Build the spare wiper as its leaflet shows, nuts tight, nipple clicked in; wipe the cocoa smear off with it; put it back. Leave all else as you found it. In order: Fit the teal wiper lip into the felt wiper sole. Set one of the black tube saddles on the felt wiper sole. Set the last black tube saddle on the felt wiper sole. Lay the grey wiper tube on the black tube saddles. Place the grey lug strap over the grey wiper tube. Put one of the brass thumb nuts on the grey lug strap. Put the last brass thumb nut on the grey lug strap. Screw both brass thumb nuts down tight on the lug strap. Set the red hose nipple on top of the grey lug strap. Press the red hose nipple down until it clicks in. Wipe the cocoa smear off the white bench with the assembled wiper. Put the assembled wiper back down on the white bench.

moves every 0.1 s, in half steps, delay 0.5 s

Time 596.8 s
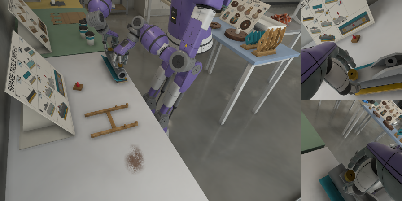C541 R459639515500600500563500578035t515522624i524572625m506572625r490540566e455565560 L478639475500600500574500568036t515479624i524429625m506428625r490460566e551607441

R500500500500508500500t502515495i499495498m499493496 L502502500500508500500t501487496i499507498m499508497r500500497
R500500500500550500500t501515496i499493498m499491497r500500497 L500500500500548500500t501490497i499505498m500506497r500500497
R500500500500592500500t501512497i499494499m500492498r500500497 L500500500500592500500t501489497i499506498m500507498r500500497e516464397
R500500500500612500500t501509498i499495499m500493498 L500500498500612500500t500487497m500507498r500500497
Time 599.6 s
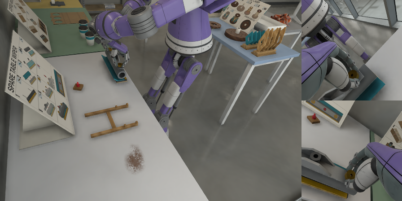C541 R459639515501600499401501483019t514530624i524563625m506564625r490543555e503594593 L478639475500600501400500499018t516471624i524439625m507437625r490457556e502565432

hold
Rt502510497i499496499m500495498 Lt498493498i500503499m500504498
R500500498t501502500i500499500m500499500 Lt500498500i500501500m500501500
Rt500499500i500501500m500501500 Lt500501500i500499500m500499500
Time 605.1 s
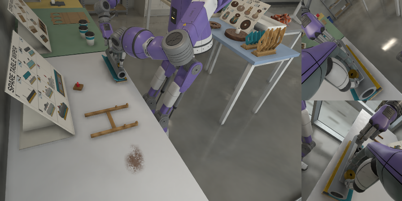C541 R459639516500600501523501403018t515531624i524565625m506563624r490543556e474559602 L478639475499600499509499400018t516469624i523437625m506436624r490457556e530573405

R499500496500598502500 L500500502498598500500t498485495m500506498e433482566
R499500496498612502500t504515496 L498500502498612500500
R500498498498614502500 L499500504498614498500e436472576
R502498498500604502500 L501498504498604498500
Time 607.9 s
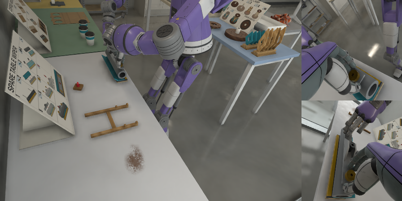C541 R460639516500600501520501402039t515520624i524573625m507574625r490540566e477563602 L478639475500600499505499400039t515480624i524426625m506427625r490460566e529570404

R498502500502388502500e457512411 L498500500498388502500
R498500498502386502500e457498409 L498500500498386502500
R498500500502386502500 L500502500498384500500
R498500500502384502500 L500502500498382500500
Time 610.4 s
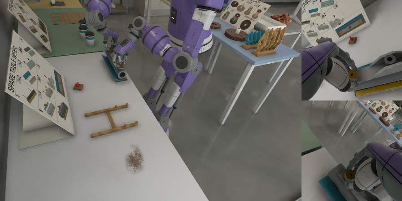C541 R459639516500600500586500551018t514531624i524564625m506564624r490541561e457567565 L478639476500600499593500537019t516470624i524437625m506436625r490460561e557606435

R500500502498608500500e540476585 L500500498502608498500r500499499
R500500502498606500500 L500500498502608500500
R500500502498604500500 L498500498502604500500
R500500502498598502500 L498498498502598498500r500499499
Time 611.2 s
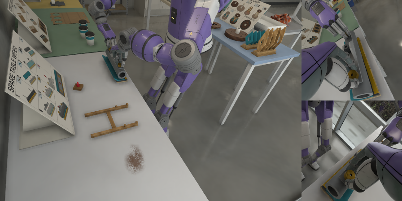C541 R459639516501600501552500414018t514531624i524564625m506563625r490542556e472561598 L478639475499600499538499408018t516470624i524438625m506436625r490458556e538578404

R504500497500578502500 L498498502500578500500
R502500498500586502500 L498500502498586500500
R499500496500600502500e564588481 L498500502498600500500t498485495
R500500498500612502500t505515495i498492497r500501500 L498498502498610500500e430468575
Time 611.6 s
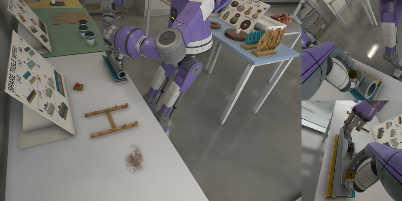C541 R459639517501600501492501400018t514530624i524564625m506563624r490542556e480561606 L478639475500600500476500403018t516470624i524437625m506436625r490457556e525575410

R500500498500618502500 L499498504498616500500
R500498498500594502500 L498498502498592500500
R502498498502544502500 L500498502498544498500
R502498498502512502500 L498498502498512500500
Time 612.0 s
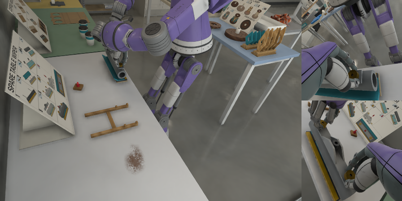C541 R460639516501600500436501423018t514530624i524563625m506563624r490542556e491575606 L478639475499600501424500435018t516470624i524437625m506437625r490457556e512572422

R502498498
hold
hold
R502500498500498500500t503513496m500495498 Lt499487496i499506498m500507497
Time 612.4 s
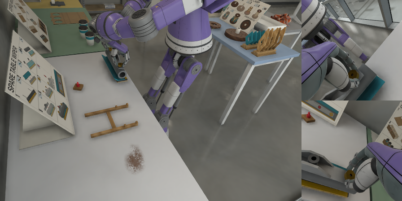C541 R459639516500600499401500485018t515530624i523564625m506563624r490543556e503593594 L478639475500600501400500501018t516470624i524437625m506436625r490457555e503568433

Rt501506499i500496499m500498499 Lt499494498i499503499m500503499
Rt500499500i500501500m500501500 Lt500501500i500499500m500499500
R502498498500492500500 L500500502500492500500t500501500
R502500500502452500500t500499500i500502500m500502500 L500500502500452500500t500502500i500499500m500499500e514504472
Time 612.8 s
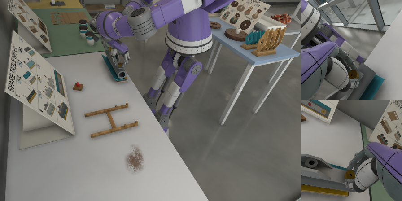C541 R459639516500600499401500487019t515530624i523564625m506563625r490543556e503593594 L478639475500600500400500502019t515470624i524437625m506436625r490457555e503568434

R500500502502408500500t500498500i500502500m500502500 L500500502500410500500t500502500i500498500m500498500
R500500502500388498500t500496500i500504500m500503500 L500500502500390500500t500503500i500497500m500496500
R500500502500386498500t500492500i500506500m500508500r500498504 L500500500500386500500t500507500i500491500m500492500r500502504e564518424
R498498502498400498500m500507500r500499505 L502500498500398500500i500493500r500501505
R496498503498414498500i500503500r500499505 L502500498502414500500r500500506
R496498503498422500500r500499505 L502500498502422502500t499502501r500501506
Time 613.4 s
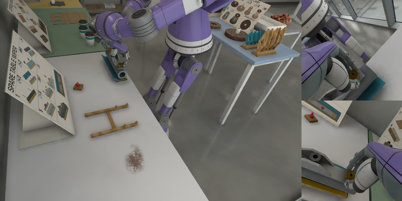C541 R460639516500600501417500445025t515528624i524568625m506567625r490543556e498584602 L478639476500600500409500459025t516473624i524434625m506433625r490457555e506569428

R494498503500424500500r500499505e457468484 L502500498500424502500
R496500503500428498500r500499504 L502500500500428500500m501500500r500501503
R498500500500428498500 L500500500502428500500
R500500498500416498500 L502502500500418502500e567522474
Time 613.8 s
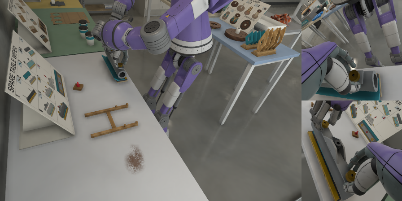C541 R460639516500600501467501406038t515521624i524573625m506574625r490542561e485566607 L478639476500600499452500412038t516479624i524427625m506426625r490458561e519573414

R500498498500400500500 L502502502500404502500e593560499
R500498498500390500500 L502500502500392500500e600580522
R498498498500388498500 L502500498500388500500
R498500498502386498500 L500500500498386502500
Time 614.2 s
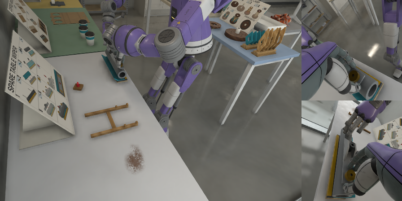C541 R459639517500600501521501402039t515520624i523573625m506574625r490540566e477563603 L478639476501600500507500400039t515480625i524426625m506426625r490460565e531575406

R498500498502384500500 L498502502498384502500
R498500500502386502500e459500413 L498500500498384502500
R498500500502382502500 L500500500498382500500
R498500500502384502500 L500500500498384500500
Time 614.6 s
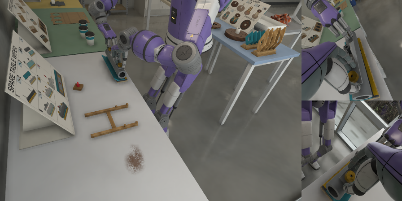C541 R459639517500600499583500445039t515520624i523573625m506574625r490540566e469569589 L478639476501600500573499432039t515480625i524426625m507426625r490460566e550588409

R500500498502386502500e470476434 L502502502498384498500e482542630
R498500500503414504500e471464452 L503502504498412498500
R496500501502460502500 L503500504496460499500
R500500500 L502500502
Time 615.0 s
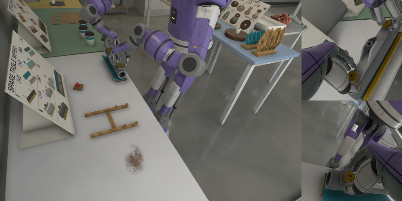C541 R459639516501600499593500538039t515520624i523573625m506574625r490540566e460570571 L478639476500600501598500522039t515480625i524426625m507426625r490460566e558604429

hold
Lt500498500m500501500
Rt500505500i500494500m500495500 L500502500500500500500t500492500i500506500m500506500
Rt500511500i500488500m500489500 L500502498t500487500i500512500m500512500
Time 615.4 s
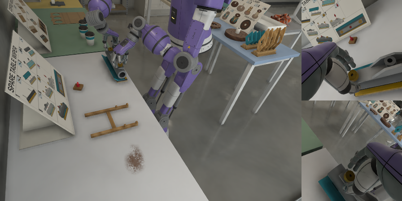C541 R459639516500600500563500578039t515520624i523573625m506574625r490540566e456566561 L478639476500600501574500567039t515480625i524426625m507426625r490460566e556610448

Ri500488500m500489500 Lt500492500i500512500m500511500
R500500498t500508500i500494500m500495500 Lt501494498i499502499m499503499
Rt500497500i500499499m500496500 L500500500t501489496i499501498m499503497r500500498
Rt501504499i499495498m500498499r500500499 Lt502483494i499504498m499506496r500500497
Rt502511497i499491498m500495498r500500497 Lt501484495i499506498r500500497
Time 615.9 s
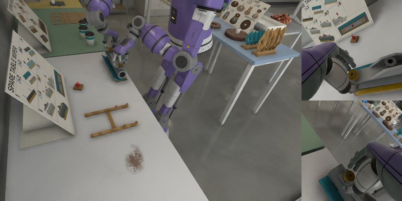C541 R459639516500600500563500578033t515523624i524570625m506571625r490540566e456566561 L478639476500600500574500567031t515475625i524430625m507430625r490460566e556610449

Rt502515496i499492498 Lt500491498i499504499m500505498r500500497
R500500500500530502500t501511497i499494498m500497499r500500497 L500498500500530500500t500492498r500500497e505492461
R500500502500574502500t501512497i499492498m500496499r500500497 L500498498500576500500r500500497
R500500502500602500500r500500497 L500498498500604500500t500490497m500506498r500499497
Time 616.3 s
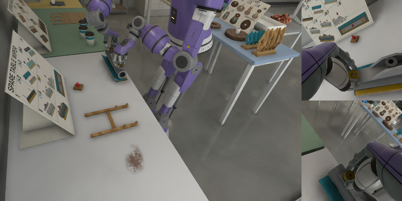C541 R459639516500600500563500578021t515527624i524563625m506563625r490540566e456566561 L478639476500600500574500567019t515469624i524435625m506434625r490459564e556610448

R500500500500610500500t503512497m500495498r500500497 L500498500500610500500t500488497i500505499r500499497e502448374
R500502502500614500500t504514496i498491497r500501497e523496577 L500498500502614500500t500487496i499506499m500507498
R498500502498614500500t504516495m500494497r500501497 L500498500502614500500t500486496i499506499r500499498
R498500502498610500500t504517495i498490497 L500498500502610500500t500485495i499507498m500508497
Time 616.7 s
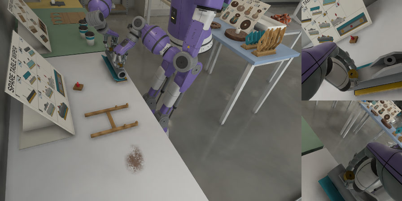C541 R459639516499600500575500566019t514529624i524563625m506562625r490540562e457567564 L478639476500600500585500553020t515469624i523435625m506434625r490459560e557608439

R500500502498610500500r500501498 L500498500502610500500r500499499
R500500502498610500500e542474583 L500498498504608497500
R500500502498608500500 L498498498502606498500
R500500502498602500500 L496498499502602500500
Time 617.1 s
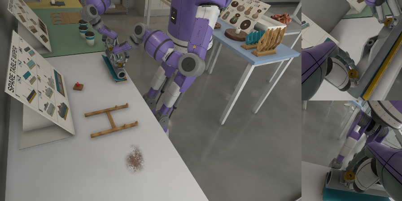C541 R459639516500600501600500490018t514529624i524562626m506562625r490541558e462566579 L478639476500600499597499474019t515469624i523435625m506434625r490458557e554595415

R502500502498588500500 L498498500502590500500
R502500502498576500500 L498498500502578498500
R504500499498574500500e535502529 L498498502502576498500t499490497i500504499m500506498
R504500499500574502500e546528526 L498498502500576500500
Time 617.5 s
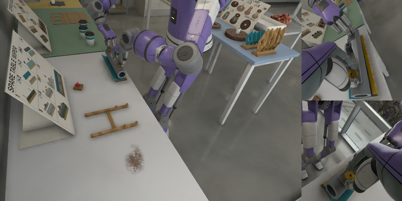C541 R459639516500600501561501421018t514529624i525562626m506562624r490542556e470562596 L478639475500600499548499412019t515469624i523436625m506435625r490457556e540580405

R504500499500574502500 L500498502500574500500t498487496i499505499m500507498
R502500498498580502500e546548510 L500498502500578500500t498485496i499506499
R502500498498590502500t506517495r500501500 L498498502498590500500t498484495i499507498m500507497
R500500498500600502500 L498498502498600500500
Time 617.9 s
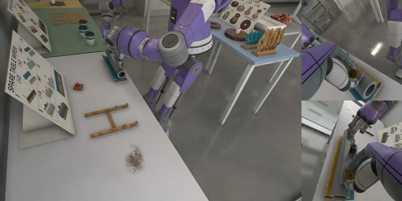C541 R459639517501600501500501400018t514529624i525562626m506562624r490542556e477559605 L478639475500600500485500401019t515469624i523436625m506435625r490457556e527577410

R500500498500608502500 L500498502498608500500
R500500498500604502500 L500498500498602500500
R500498498500564502500 L500498500498562500500
R500498500502524502500 L500498500498522500500t497485495i499510497m500504499
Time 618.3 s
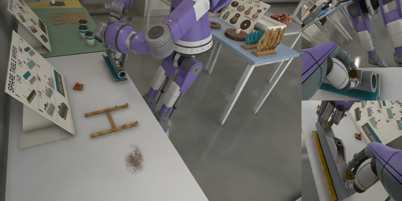C541 R460639517501600500446501416018t513529624i525561626m506562624r490542556e487569607 L478639475500600501433500426019t516469624i524435625m506435625r490457556e514574420

hold
hold
R498500500500490502500t505512497i498493498m500496499 L500500500500488500500t497489497i499507498m500502499
R498500500500480500500t502504500i499498500m500499500 L500500500500476500500t499497500i500502500m500501500
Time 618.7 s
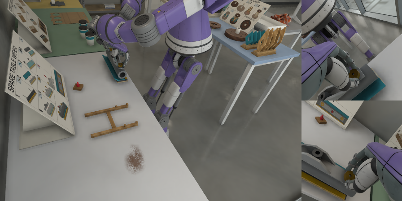C541 R460639516501600499404501473018t513529624i525561626m506562624r490543556e497587598 L478639476500600501401500489018t516469624i524434625m506438624r490457556e505571432

R500500500500480500500t500499500i500501500m500501500 L502500500500474500500t500501500i500499500m500499500
R500498500500482500500t499499500i500501500 L502500500500476500500t501501500i500498500m500499500
R500494500500470500500t499499499i500502499m500502499 L500500500500462500500t501501500i500498500m500498500e515502478
R500486500500452500500t500498500i500502500m500503500 L500500500500444500500t500502500i500497500m500497500
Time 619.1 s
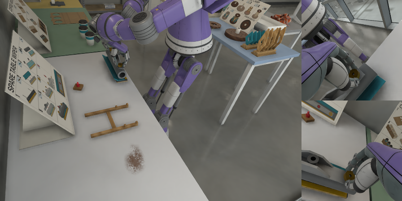C541 R460639516500600500403500476018t513529624i525561626m506562624r490543556e497588598 L478639476500600500400500491018t516469624i524434625m506438624r490457556e505571432

R502480500500440500500t500494500i500508500m500507501r500499502 L500500500500424500500t500507500i500494500m500493500r500501502
R502480500500432498500t501489500i500513500m500512501r500499505 L502502498502410500500t499508499i499495500m500493500r500501505
R502488500500422498500t501486500i499516499m500516500r500499505 L502500498502408500500i499498500r500503506e562514439
R500496502500414498500t501490500m500512500r500499506 L502500498500410500500t499502500m501497501r500502506
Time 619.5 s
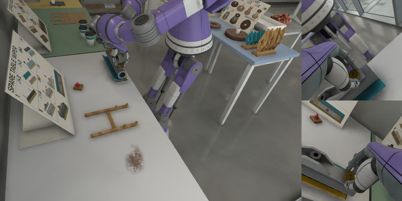C541 R459639516500600500408500461022t513527624i525564626m506563625r490543556e495582602 L478639476500600500404500471022t516471625i524433625m506436625r490457556e508572428

R498498502500418498500t501495500r500499505e455442498 L500500500500416500500r500501505
R498498500498426498500r500499504e454452488 L500500500502424502500
R498498502498428498500 L500500500502428502500
R498500502500424500500 L502500500500424500500
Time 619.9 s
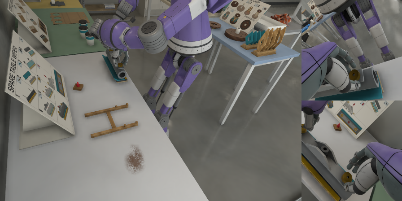C541 R460635516500600501435500424041t514518624i525574626m506574625r490542559e487568608 L478639476500600500436500423036t516478624i524427625m506429625r490458559e519576417

R500498500500420498500 L502498500500422500500r500500501
R500498498500416498500 L502500500500418502500
R500500498500408498500 L502502500500410502500
R502500500500402498500e459524437 L500500502500404502500
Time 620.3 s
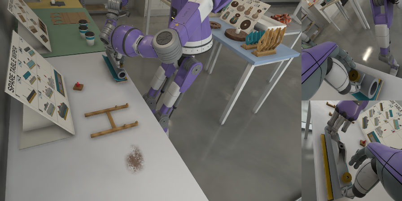C541 R460635517500600501489501401057t515511624i524583625m506583625r490541565e478558606 L478639476500600500492500400037t515479624i523427625m507427626r490460565e531578408

R500498500500400500500 L500500502500402500500
R500500502500400500500 L500500502500400500500
R500502502502402500500 L500500500500402502500
R500500502502400500500 L500500500498400502500
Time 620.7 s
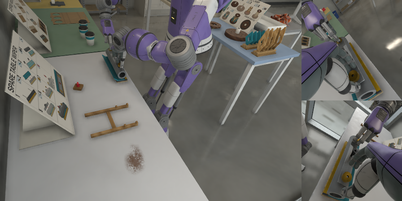C541 R459635517500600500547500412057t515511624i524583625m506583625r490541566e472562598 L478639476500600499549499413037t515479624i523427625m507427626r490460566e544582405

R500500500502402502500e467504428 L500502500498402500500
R500510500502416502500 L502502500498402498500
R498524502504440501500 L502500500498402498500
R498536502502466502500 L502500502498412498500
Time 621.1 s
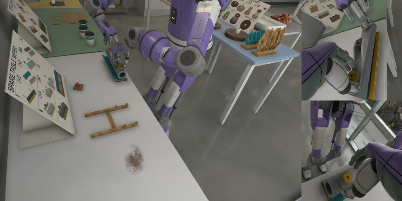C541 R460635517500600499594499467057t515511624i524583625m506583625r490541566e464566583 L478639476501600501595500468037t515479624i523427625m507427626r490460566e555595416

R500546500 L503502504498428498500e477516582
R500550500 L503502504496454499500
R500546498 L500502502498480498500
R500532500
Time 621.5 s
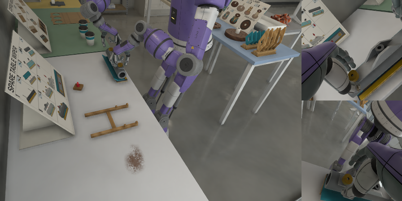C541 R460636517500600499595500531057t515511624i524583625m506583625r490541566e459568571 L478639475500600501592500540037t515479624i523427625m507427626r490460566e556607438

hold
R500502500
hold
Rt500501500i500499500 Lt500499500m500501500
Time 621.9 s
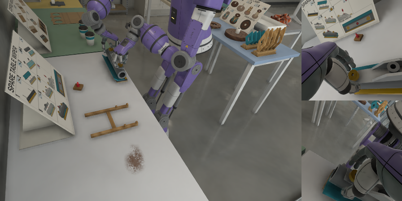C541 R459646518500600500592500540057t515511624i524583625m506583625r490541566e460572567 L478639476499600500565500576037t515479624i523427625m507427626r490460566e553610450

Rt500506500i500495500m500495500 Lt500495500i500505500m500506500
Lt500495500
Rt500505500i500495500m500495500 Lt500495500i500505500m500506500
Rt500504500i500495500m500495500 Lt500496500i500505500m500506500
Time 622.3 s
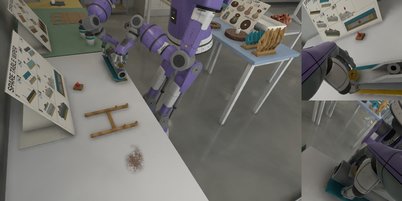C541 R459649518500600500592500540057t515511624i524583625m506583625r490541566e460573567 L478639476500600500565500576037t515479624i523427625m507427626r490460566e553610450

Rt500499500i500500501m500499500 Lt500496500i500505500m500501500
Rt501516497i499493499m500493498r500500499 Lt500496500i500505500
Rt503532491i498485497m499485495r500500497 Lt500498500i500501500
Rt504541486i498480495m499480493 Lt501485495i499508497m499510496r500500498
Rr500500497 Lt503470488i498515494m499518493r500500497
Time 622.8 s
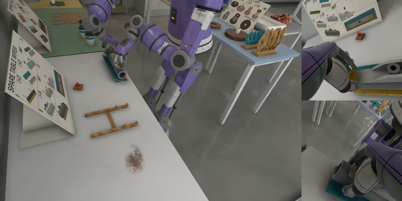C541 R459649518500600500592500540047t515516624i524578625m506578625r490541566e460573567 L478639476500600500565500576026t515474624i523433625m507433626r490460566e553610450

Rt504541486i498478495m499479493r500500497 Lt505461481i497520492m499521490r500500497
Lt504466484i497517494m499518492r500500497
Rr500500497 Lt503474489i498513496m499515494r500500497
Lr500500497
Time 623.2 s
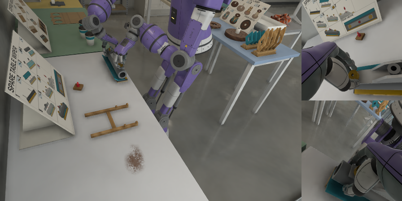C541 R459649518500600500592500540043t515518624i523576625m506577625r490541564e460573567 L478639476500600500565500576022t515471625i524436626m507434626r490460566e553610450

Rt505541485r500501497 Lr500500497
Li497513495r500499497
L500498500500508500500
Rr500501499 L500498500500518500500
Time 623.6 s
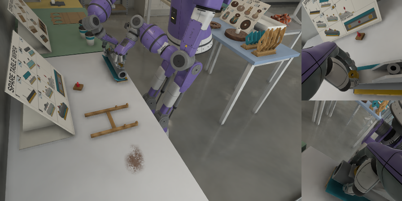C541 R459649518500600500592500540043t514518624i523576625m506576625r490541560e460573567 L479639476500600500565500576017t515469624i524438625m506436625r490460562e553610450

L502500500500524500500r500499498
L502500500500526500500
L502498502500526500500
L500498502500526500500t499474489m500513494r500498499
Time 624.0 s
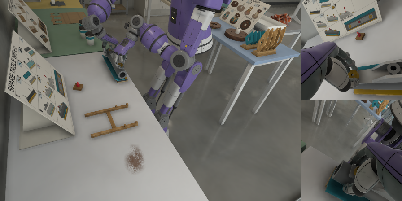C541 R459649518500600500592500540043t515518624i523576625m506576625r490542557e460573567 L479639476500600500565500576017t515469624i524438625m506436625r490459558e553610449

L500498502500520500500t498470487i498516494m500515493
R500500500 Lt498467485i497518493m499516492
Lt498464482i497520492m499518491
L500500500502502500500
